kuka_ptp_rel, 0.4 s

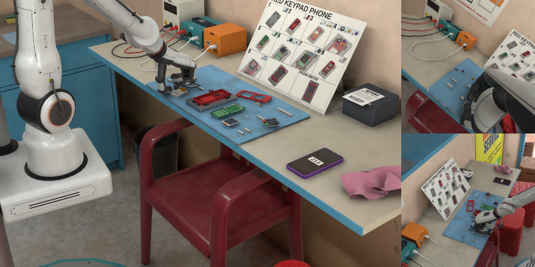R joints -23 -2 135 -9 9 11, 510 219 7, 1 7 -100, 96 29 3, 2, tips 25 50 155, 25 84 157, 9 61 105, -14 57 94, -30 56 85. Torso joints 449. Base. Camera -131 -1332 791, 37 79 -49, 90 -44 -2

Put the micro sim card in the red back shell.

PTP_REL {A1 -0.06, A2 0.53, A3 0.05, A4 -0.62, A5 -0.65, A6 1.00}
GRIP(0.4)
SET_thumb({thumb_x -0.1, thumb_y 1.5, thumb_z -0.1})
SET_index({index_x 0.1, index_y -2.0, index_z 0.0})
